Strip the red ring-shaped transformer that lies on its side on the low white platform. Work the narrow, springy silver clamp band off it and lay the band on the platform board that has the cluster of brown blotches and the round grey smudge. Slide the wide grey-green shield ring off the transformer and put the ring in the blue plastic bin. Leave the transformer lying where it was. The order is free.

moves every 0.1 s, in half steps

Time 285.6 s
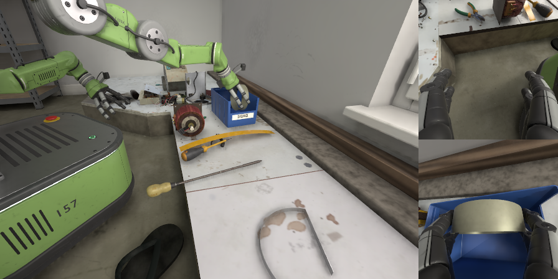C529 R536566476550578536528525407113t518435648i518564648m482565648r482435648e457503394 L399573454565576493495495400126t518574647i518426647m482426647r482574647e332527386

hold
hold
hold
R501518501499500499500
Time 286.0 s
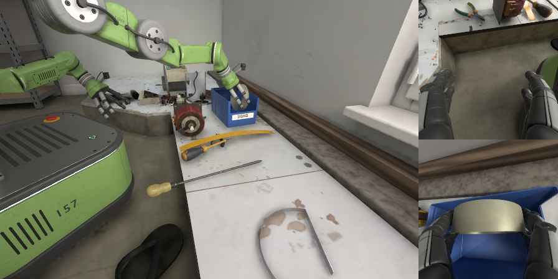C529 R537566476550578536528525407113t518435648i518564648m482565648r482435648e457503394 L399573454565576493495495400126t518574647i518426647m482426647r482574647e332527386

R501536501
R500538500
R500526500
R500518500
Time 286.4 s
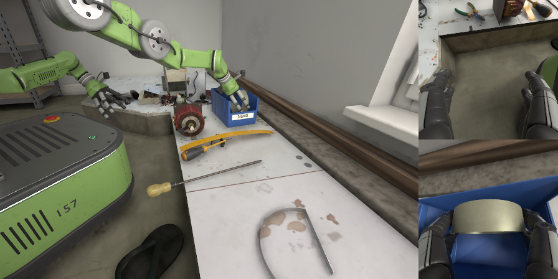C529 R537573476551579536529524407113t518435648i518564648m482565648r482435648e459503396 L399573454565576493495495400126t518574647i518426647m482426647r482574647e332527386

R499518499
R499510499
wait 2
R500498500
hold
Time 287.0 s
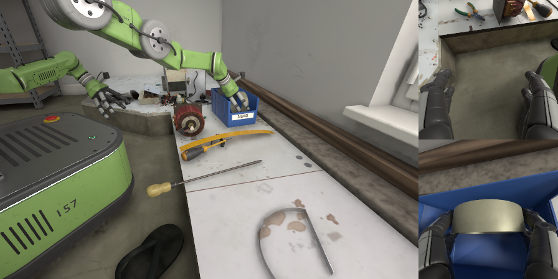C529 R537574476551578536529524407114t518435648i518564648m482565648r482435648e459503396 L399573454565576493495495400126t518574647i518426647m482426647r482574647e332527386

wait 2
Rt500532502i501450499m501449499r501552500
Rt500513502i500479503m500479503r500522503
Rt500499500i500501500m500500501r500500501
Rt500499500m500501500r500499500
Rt500499500i500501500m500501500r500499500
Rt500499501i500501501m500501501r500499501
Rt500496500i500503501m500503501r500499501
Rt500494499i500504500m500504500r500497500
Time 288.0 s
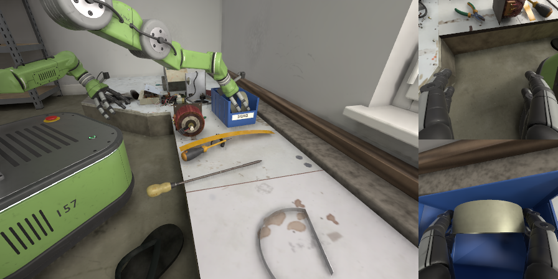C529 R537575476551578536529524407124t518430648i518570648m482571648r482430648e459503396 L399573454565576493495495400126t518574647i518426647m482426647r482574647e332527386

Ri500504499r500497499
Ri500503499m500502499
Rr500498499
hold
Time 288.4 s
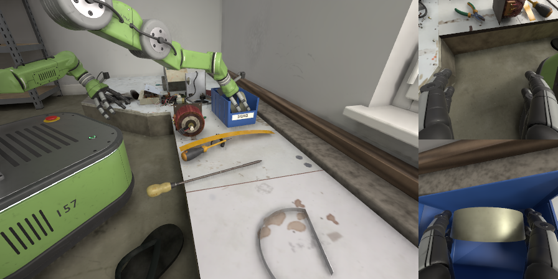C529 R537575476551578536529524407127t518426647i518573647m482573647r482427647e459503396 L399573454565576493495495400126t518574647i518426647m482426647r482574647e332527386

hold
hold
R499496499i500501499
R500472492
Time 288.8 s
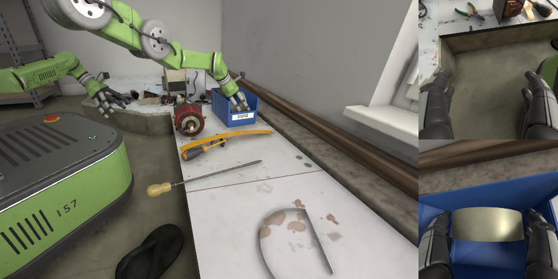C529 R537574476551579536529524407127t518426647i518573647m482574647r482426647e459503396 L399573454565576493495495400126t518574647i518426647m482426647r482574647e332527386

R504442484
R507418479
R507414479
R501412476
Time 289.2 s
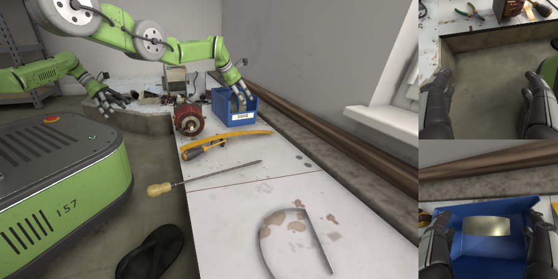C529 R538558472551578536529524407127t518426647i518574646m482574647r482426647e457503391 L399573454565576493495495400126t518574647i518426647m482426647r482574647e332527386

R494410472
R477410458
R463412447
R453416440
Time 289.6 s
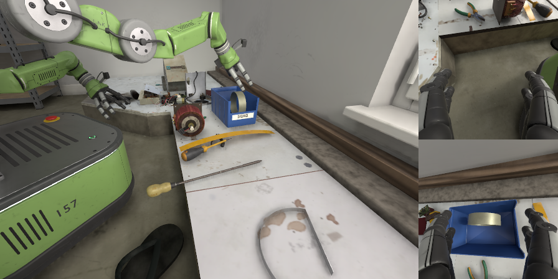C529 R532540463551578536529524407127t518426647i518574646m482574647r482426647e452503384 L399573454565576493495495400126t518574647i518426647m482426647r482574647e332527386

R450418440
R464442456
R483474480
hold
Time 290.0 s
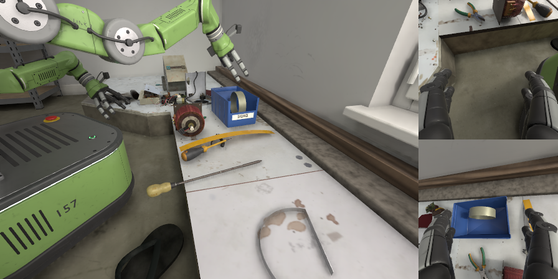C529 R527531455551578536529524407127t518426647i518574646m482574647r482426647e446504377 L399573454565576493495495400126t518574647i518426647m482426647r482574647e332527386

hold
hold
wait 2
R499496501
hold
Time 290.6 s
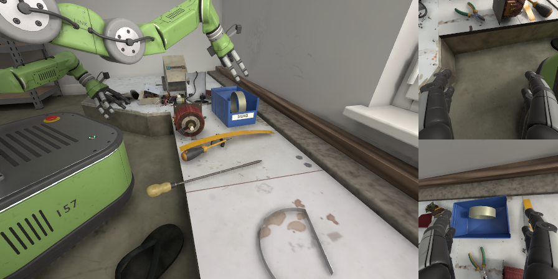C529 R526531456551579536529524407127t518426647i518574646m482574647r482426647e446503378 L399573454565576493495495400126t518574647i518426647m482426647r482574647e332527386

hold
hold
hold
hold
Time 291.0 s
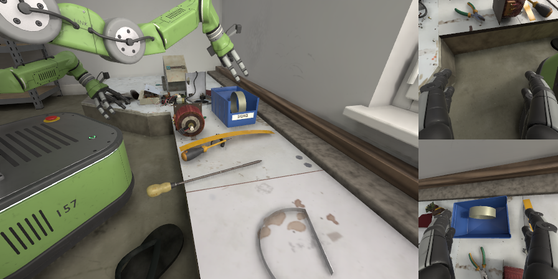C529 R526531456551579536529524407127t518426647i518574646m482574647r482426647e446503378 L399573454565576493495495400126t518574647i518426647m482426647r482574647e332527386

hold
hold
hold
hold
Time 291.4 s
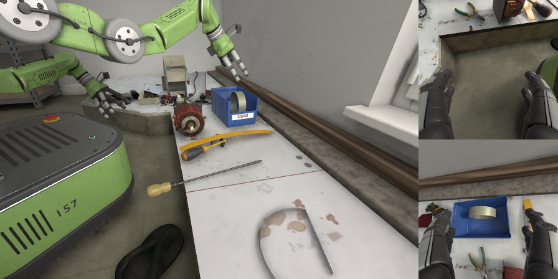C529 R526531456551579536529524407127t518426647i518574646m482574647r482426647e446503378 L399573454565576493495495400126t518574647i518426647m482426647r482574647e332527386

done
